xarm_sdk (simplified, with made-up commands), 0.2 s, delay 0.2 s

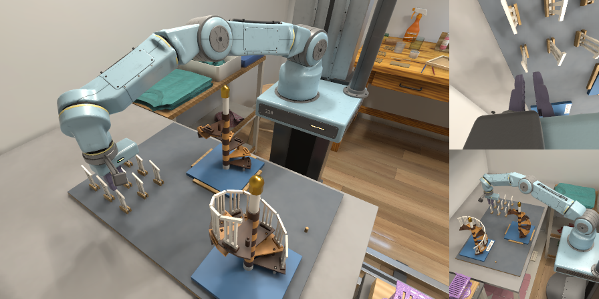R 752 -176 118, 0 2 -100, -100 3 0, 13. Base. Camera 939 285 566, -63 -45 -64, -57 82 -1
arm.set_servo_cartesian([752.2, -175.8, 117.5, -180.0, 1.0, -91.6])
arm.set_gripper_position(159)
base.move(0.0, 0.0, 0.0)

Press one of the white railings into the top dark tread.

arm.set_servo_cartesian([755.9, -177.9, 110.3, -180.0, 0.7, -89.8])
